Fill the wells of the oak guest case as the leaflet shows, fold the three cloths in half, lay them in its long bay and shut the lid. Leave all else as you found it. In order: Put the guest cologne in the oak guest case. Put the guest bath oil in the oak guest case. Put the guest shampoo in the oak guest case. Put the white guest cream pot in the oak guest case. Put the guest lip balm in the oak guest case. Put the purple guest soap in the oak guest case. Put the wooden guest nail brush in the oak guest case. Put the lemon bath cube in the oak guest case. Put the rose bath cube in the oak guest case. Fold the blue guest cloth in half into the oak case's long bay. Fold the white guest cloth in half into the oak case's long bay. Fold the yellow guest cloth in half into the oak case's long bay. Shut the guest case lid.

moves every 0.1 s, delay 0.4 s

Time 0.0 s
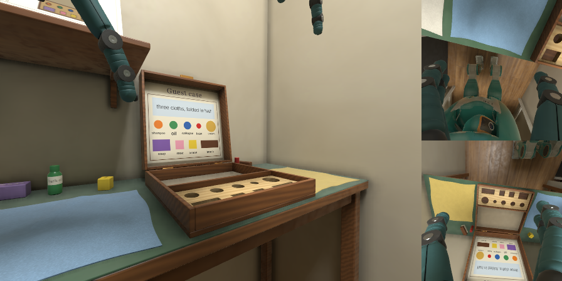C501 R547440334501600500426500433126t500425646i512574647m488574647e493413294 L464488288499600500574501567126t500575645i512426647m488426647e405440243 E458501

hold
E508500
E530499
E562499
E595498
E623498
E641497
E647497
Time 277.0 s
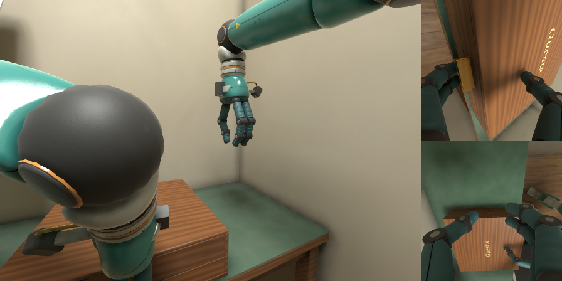C506 R516513356500600500543499410040t500471646i512528647m488528647e548462290 L475552309482581556475441577087t500553645i512449647m488447646e414484286 E500507

L500503500
L500503500
L500503500t500500501
L500503500
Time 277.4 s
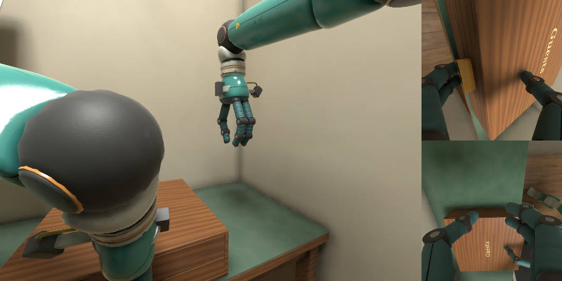C506 R516513356500600500543499410040t500471646i512528647m488528647e548462290 L475553309482581556475441577088t500553645i512449647m488447646e414485286 E500507

L500503500
L500504500
Lt500497501
L499504500t500496501
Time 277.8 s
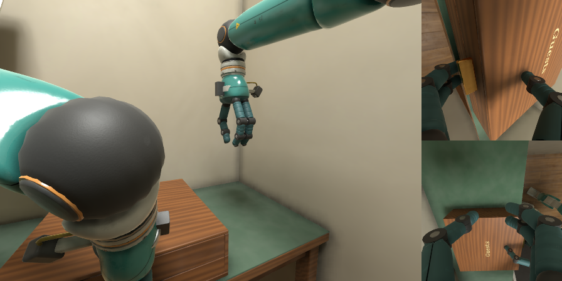C506 R516513356500600500543500410040t500471646i512528647m488528647e548462290 L475554309482581556475441577089t500554645i512449647m488447646e414485286 E500507

Lt500495501
Lt500494501
Lt500493500
L500502500t500497501i500495500m500496501
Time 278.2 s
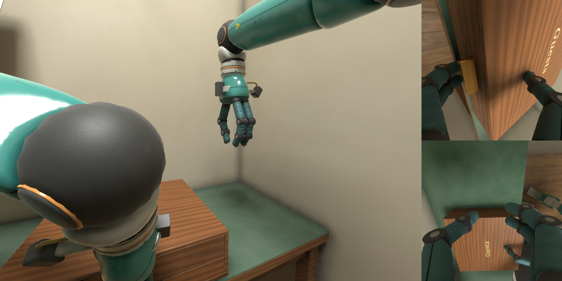C506 R516513356500600500543499410040t500471646i512528647m488528647e548462290 L475554309482580557476440576091t500557645i512449647m488447646e414486286 E500507

L500499498t500505501i500488500m500490500
L501495496t500506501
L502489494497501499500t500506501
L503485492495501498500t500504500m500497500
L502483490493501498500t500502499
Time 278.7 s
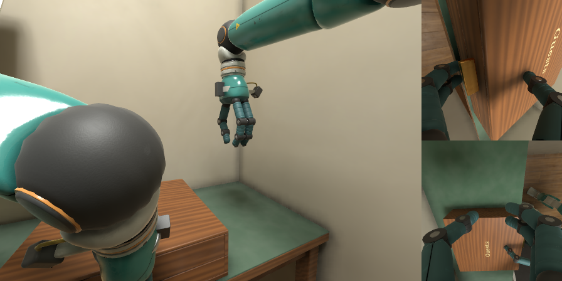C506 R516513356500600499543499410040t500471646i512528647m488528647e548462290 L475554308482580557476440576097t500558646i512444647m488443647e414486286 E500507

L501482489491501498500e493483498
L500481490491502497500e491482497
L498480492492502497500
L495481492492503498500
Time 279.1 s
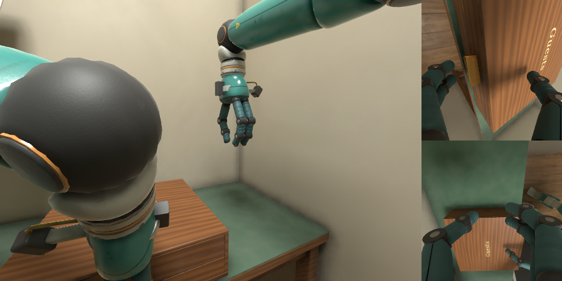C506 R516512356500600500543500410040t500471646i512528647m488528647e548462290 L476550305484583553475445580109t500564646i512437647m488437647e414483286 E500507

L492480493493503499500
L491481493494502499500
L490482492495502498500
L488483492495503498500
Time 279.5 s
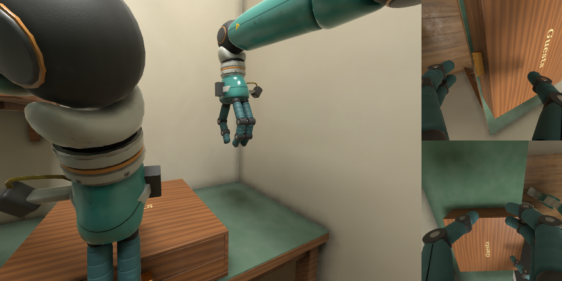C506 R516513356500600499543499410040t500471646i512528647m488528647e548462290 L475541301488590542476456587110t500564645i512437647m488437647e409477285 E500507

L487484492494503499500
L486485492495502499500
L486485491496502499500
L485486491496503500500
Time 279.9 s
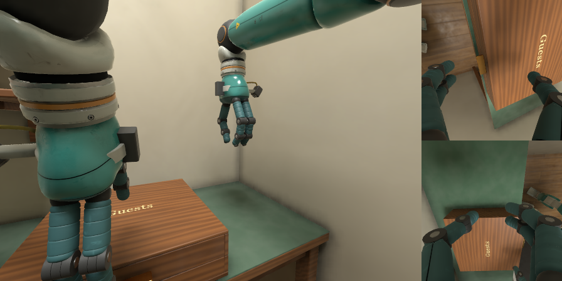C506 R516513356500600500543499410040t500471646i512528647m488528647e548462290 L471533297492594535478465591110t500564645i512437647m488437647e402470281 E500507

L484488491496502500500e483487484
L484489491497502499500
L483490490497502499500
L483491490497502500500
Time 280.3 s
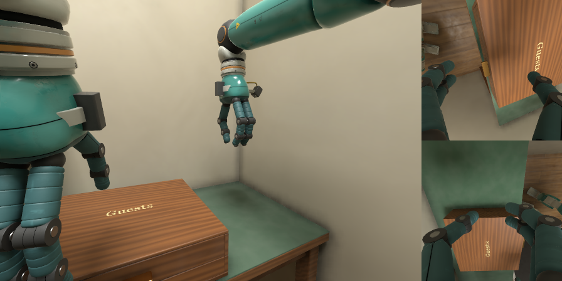C506 R516513356500600500543499410040t500471646i512528647m488528647e548462290 L465526294495596528482471594110t500564645i512437647m488437647e394466275 E500507

L484492492497502500500
L485493493497502500500
L487495493497501500500
L489496495498501500500
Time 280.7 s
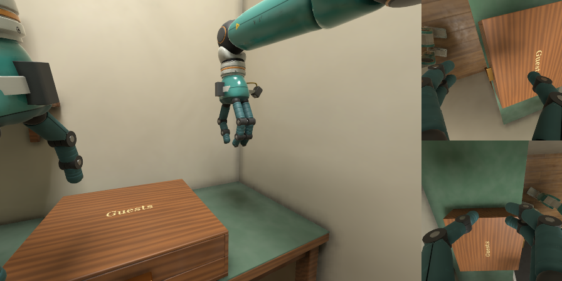C506 R516513356500600499543499410040t500471646i512528647m488528647e548462290 L458522289497597524484476596110t500564645i512437647m488437647e387461268 E500507

L492498496
L496499498
hold
hold
